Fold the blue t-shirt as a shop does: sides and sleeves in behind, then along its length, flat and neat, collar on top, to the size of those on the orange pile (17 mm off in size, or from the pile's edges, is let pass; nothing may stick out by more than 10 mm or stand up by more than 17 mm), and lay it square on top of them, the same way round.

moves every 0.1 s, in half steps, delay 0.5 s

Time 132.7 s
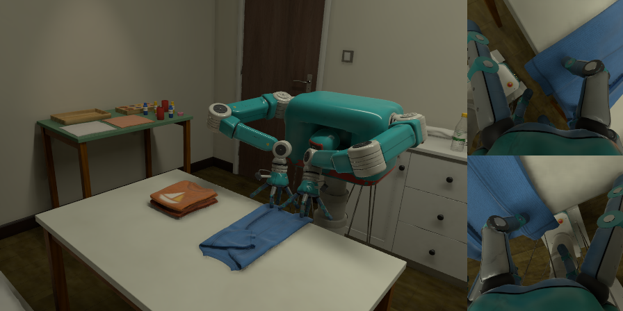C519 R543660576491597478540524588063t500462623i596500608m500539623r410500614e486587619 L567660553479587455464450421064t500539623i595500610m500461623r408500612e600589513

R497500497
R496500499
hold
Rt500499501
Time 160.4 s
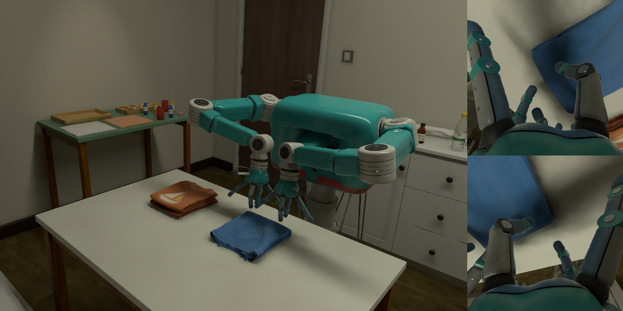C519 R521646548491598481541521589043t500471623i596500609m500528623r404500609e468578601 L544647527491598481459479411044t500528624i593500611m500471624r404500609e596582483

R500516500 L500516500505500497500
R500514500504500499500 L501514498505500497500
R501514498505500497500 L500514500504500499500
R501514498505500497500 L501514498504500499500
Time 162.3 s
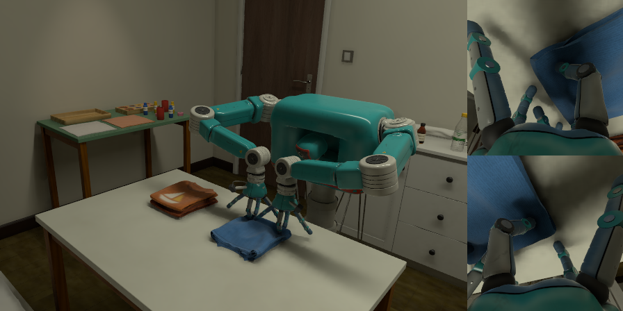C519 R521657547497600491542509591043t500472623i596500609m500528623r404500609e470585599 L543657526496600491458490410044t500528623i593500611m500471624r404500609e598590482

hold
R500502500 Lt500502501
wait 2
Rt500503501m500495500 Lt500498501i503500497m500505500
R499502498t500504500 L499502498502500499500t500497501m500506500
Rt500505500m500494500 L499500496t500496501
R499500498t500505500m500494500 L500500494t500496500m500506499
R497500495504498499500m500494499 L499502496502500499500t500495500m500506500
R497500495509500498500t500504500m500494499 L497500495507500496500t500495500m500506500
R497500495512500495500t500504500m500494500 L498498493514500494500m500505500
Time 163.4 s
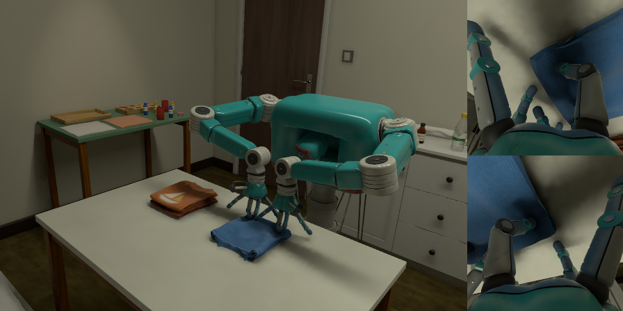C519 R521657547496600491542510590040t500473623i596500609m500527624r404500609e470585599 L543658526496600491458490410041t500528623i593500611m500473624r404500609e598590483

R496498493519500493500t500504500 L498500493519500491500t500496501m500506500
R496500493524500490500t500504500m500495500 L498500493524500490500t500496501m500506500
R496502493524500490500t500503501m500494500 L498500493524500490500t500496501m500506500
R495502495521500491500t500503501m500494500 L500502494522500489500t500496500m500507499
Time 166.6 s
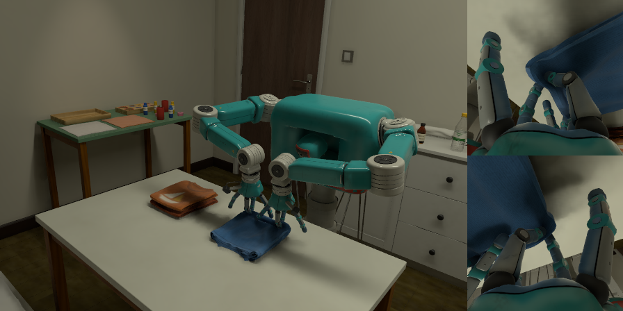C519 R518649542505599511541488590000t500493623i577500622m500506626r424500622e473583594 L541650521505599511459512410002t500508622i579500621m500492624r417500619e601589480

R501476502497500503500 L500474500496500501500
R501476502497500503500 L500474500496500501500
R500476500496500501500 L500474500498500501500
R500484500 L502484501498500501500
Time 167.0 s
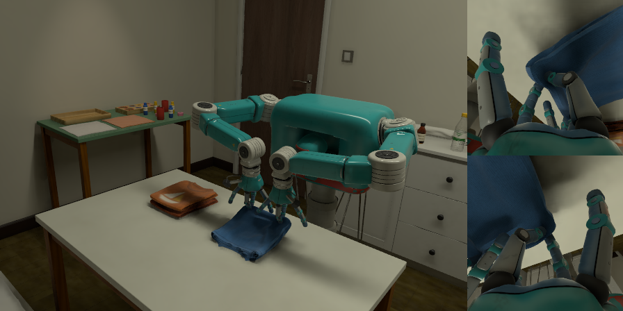C519 R518644542504600509541491591000t500493623i576500622m500506626r424500622e472580595 L541645520504600508459509409002t500508622i579500621m500492624r416500618e601585480

hold
L502498501
hold
hold
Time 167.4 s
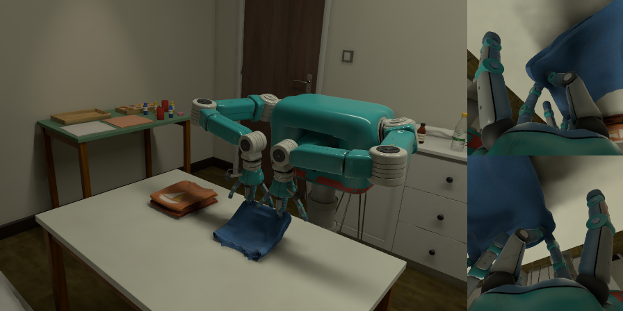C519 R518639542502600506541494591000t500493623i576500622m500506626r424500622e472577596 L540640520503600505458506409002t500508622i579500621m500492624r415500618e601582480

R502482501 L499482502
R502468501499500502500 L500468500498500501500
R500464500498500501500 L500462500
R500464500498500501500 L499464502
R500464500498500501500e499476502 L498466499
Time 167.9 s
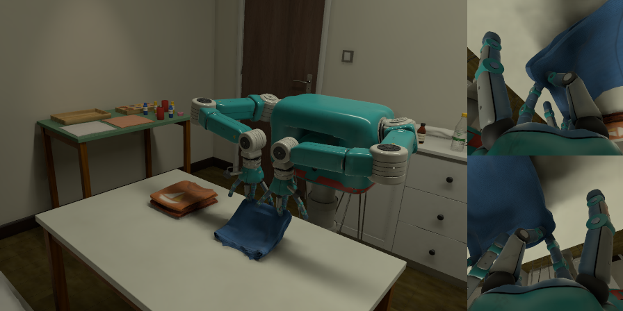C519 R518638541502600505541495591000t500493623i576500622m500506626r424500622e472576596 L541639520503600504458505409002t500508622i579500621m500492624r415500618e601581480

R502466501e501474504 L500466500498500501500
R502468501498502501500 L501466502
R501468502 L501466502498500501500
R499468502498500501500 L500468500
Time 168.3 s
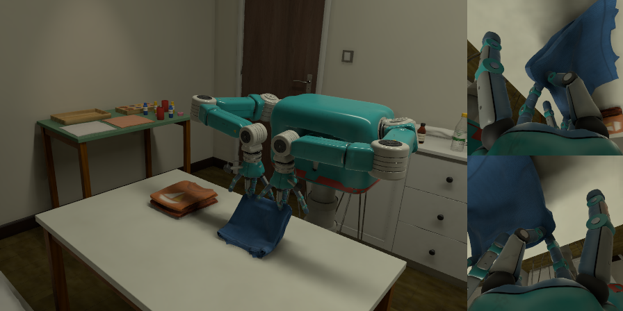C519 R518632541502600504541496591000t500493623i576500622m500506626r424500622e472573596 L540633520502600503458504409002t500508622i579500621m500492624r415500618e601578480

R502468501 L500470500498500501500
R502468501498500501500 L502470501
R502470501 L501470502
R501470502 L501470502
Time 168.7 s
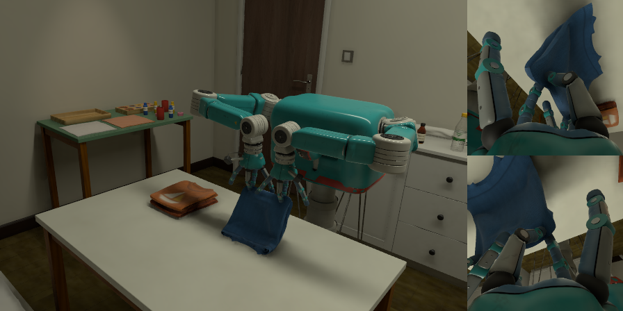C519 R518626541501600502542498591000t500493623i576500622m500506626r424500622e472568597 L540626520501600502458502409002t500508622i579500621m500492624r415500618e601573480

R501472502 L501472502498500501500
R502472501 L501472502
R504472501 L503472503500500500500
R503474503 L503474503
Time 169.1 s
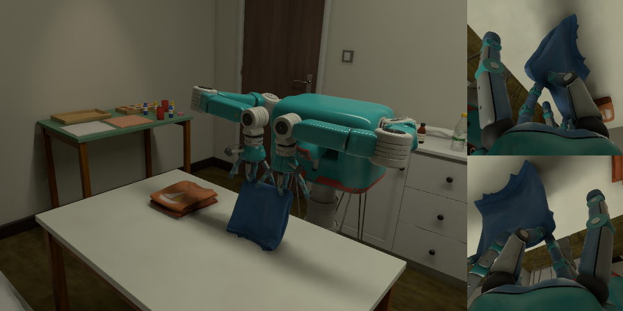C519 R518619541500600501542499591000t500493623i576500622m500506626r424500622e472565598 L540620519500600501458501409002t500508622i579500621m500492624r415500618e601570480

R505474505 L503474505
R505474505 L505474505
R507474506 L507474506
R507476506 L506474508
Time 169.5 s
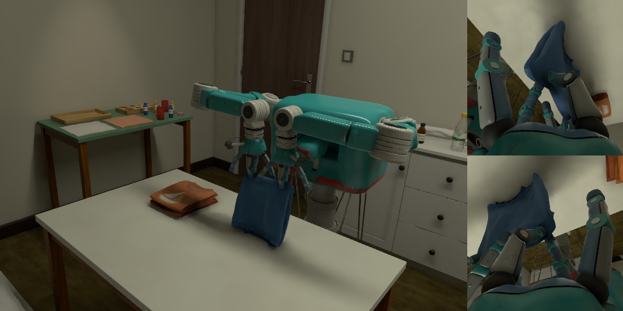C519 R518613541500600501542499591000t500493623i576500622m500506626r424500622e472562598 L540614520500600500458500409002t500508622i579500621m500492624r415500618e601566481

R506476508 L506474508
R506476508 L508476508
R508476508 L508478508
R510476509 L508478508
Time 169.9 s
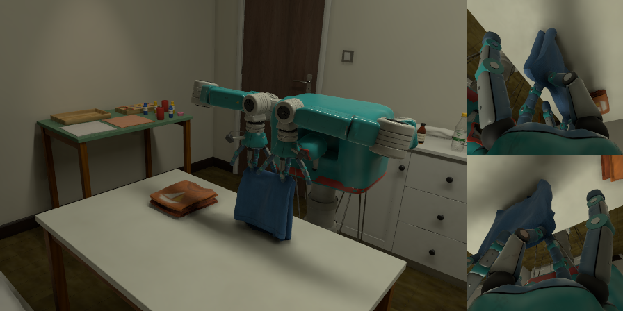C519 R519608542500600501542499591000t500493623i576500622m500506626r424500622e473559599 L541609520500600500458500409002t500508622i579500621m500492624r415500618e602564481

R508478508e503484505 L507476510
R507478510e502482507 L509476511
R509478511 L510478509
R510480509 L509480511
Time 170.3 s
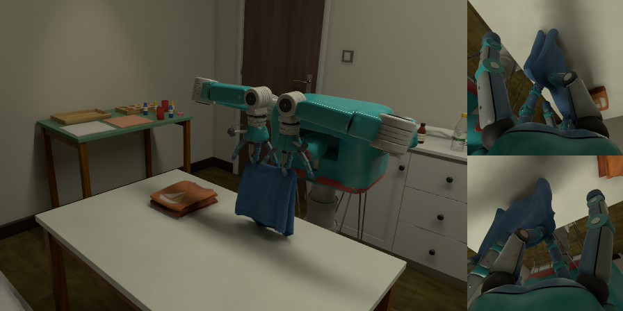C519 R520603543500600501542499591000t500493623i576500622m500506626r424500622e473557599 L542604522500600500458500409002t500508622i579500621m500492624r415500618e602561482

R510482509 L507482510
R506488508 L507488506
L503494503
hold
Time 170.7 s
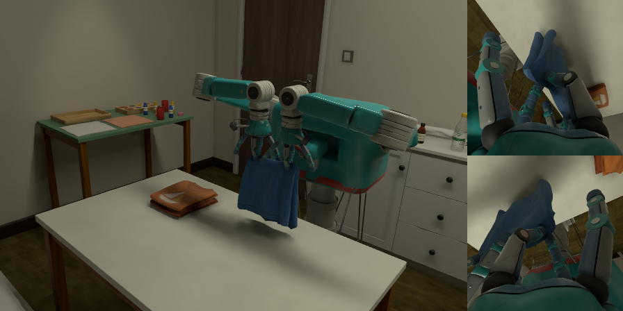C519 R521599545500600501542499591000t500493623i576500622m500506626r424500622e474553600 L544599524500600500458500409002t500508622i579500621m500493624r415500618e602558482

hold
hold
hold
hold
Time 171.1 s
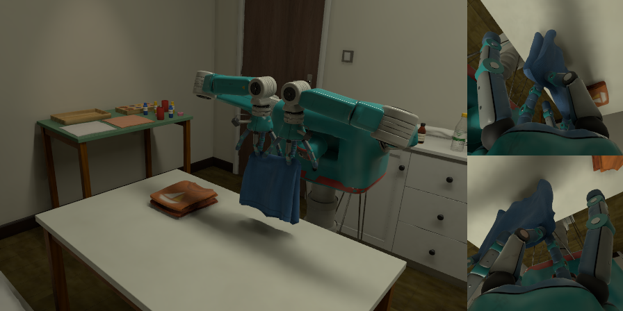C519 R523596547500600501542499591000t500493623i576500622m500506626r424500622e474552600 L545597525500600500458500409002t500508623i579500621m500493624r415500618e603556483

hold
hold
hold
hold
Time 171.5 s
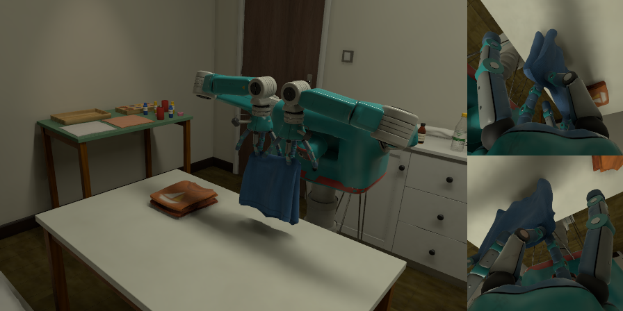C519 R523597547500600501542499591000t500493623i576500622m500506626r424500622e474552600 L545597525500600500458500409002t500508623i579500621m500493624r415500618e603556483

hold
hold
hold
hold
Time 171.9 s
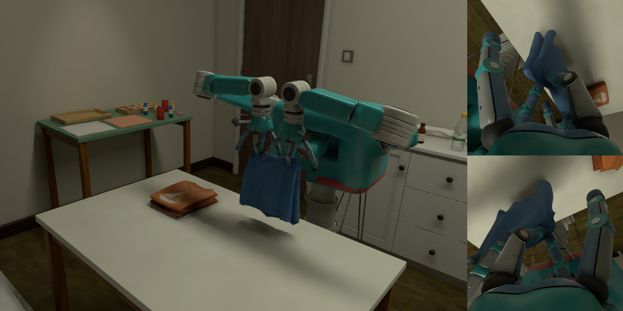C519 R523597547500600501542499591000t500493623i576500622m500506626r424500622e474552600 L545597525500600500458500409002t500508623i579500621m500493624r415500618e603556483

hold
B501500498
B501500492
B500500484
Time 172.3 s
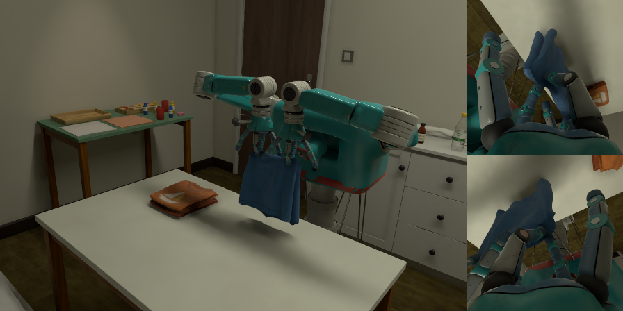C519 R523597547500600501542499591000t500493623i576500622m500506626r424500622e474552600 L545597525500600500458500409002t500508623i579500621m500493624r415500618e603556483

B500500478
R503496505498500501500 L503496505 B500499472
B500498466
B500497460
B500495455
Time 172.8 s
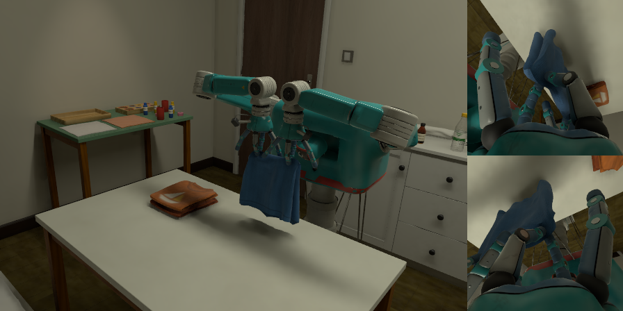C519 R522597547500600501542499591000t500493623i576500622m500506626r424500622e474552601 L544597525500600500458500409002t500508623i579500621m500493624r415500618e602556482

L499498502 B500494450
B500492446
B500490442
R499496502 B500488438
